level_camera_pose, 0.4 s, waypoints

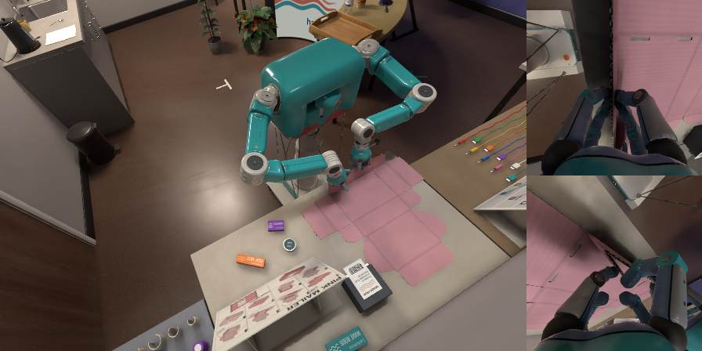R 230 968 601, 31 94 16, 83 -35 43, 6, tips 0 0 124, 19 0 91, 0 19 91, -20 0 91. L 335 975 680, 10 98 -20, 95 -15 -28, 1, tips 0 6 122, 8 0 122, 0 -8 122, -7 0 123. Base. Camera 1035, -9 82 56, 99 11 0
R557742400531594516583465543006t500500500i500500500m500500500r500500500 L584744420510598480595485472001t500500500i500500500m500500500r500500500 B500500500

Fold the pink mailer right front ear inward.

R557742399531594516583465543005t500501499 L584745420510598481595485472000t499480485i469501473m498529476r533501470
